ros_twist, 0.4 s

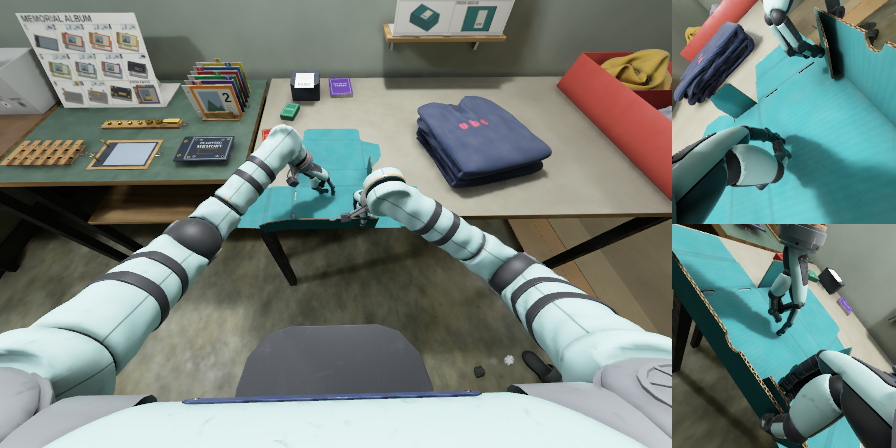R 455 -76 850, -13 -2 -99, 98 17 -14, 18, tips 13 19 104, 18 49 105, 3 49 104. L 565 48 821, -8 20 -98, -33 92 21, 0, tips 27 -65 79, 24 -92 102, 4 -34 54. Base. Head -1 52. Camera 124 -1 1360, 52 -1 -85, -2 -100 0

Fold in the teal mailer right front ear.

right_twist: {linear: {x: 0.003, y: -0.001, z: 0.007}, angular: {x: 0.00, y: 0.00, z: 0.02}}
right_gripper: {position: 0.011}
right_thumb: {thumb_x: 0.000, thumb_y: 0.000, thumb_z: 0.000}
right_index: {index_x: 0.000, index_y: -0.003, index_z: -0.002}
right_middle: {middle_x: 0.000, middle_y: -0.002, middle_z: 0.000}
left_twist: {linear: {x: 0.000, y: 0.000, z: 0.000}, angular: {x: 0.00, y: 0.00, z: 0.00}}
left_gripper: {position: 0.000}
left_thumb: {thumb_x: 0.000, thumb_y: 0.000, thumb_z: 0.000}
left_index: {index_x: 0.000, index_y: 0.000, index_z: 0.000}
left_middle: {middle_x: 0.000, middle_y: 0.000, middle_z: 0.000}
cmd_vel: {linear: {x: 0.000, y: 0.000}, angular: {z: 0.000}}
head: {pan: 0.00, tilt: 0.00}
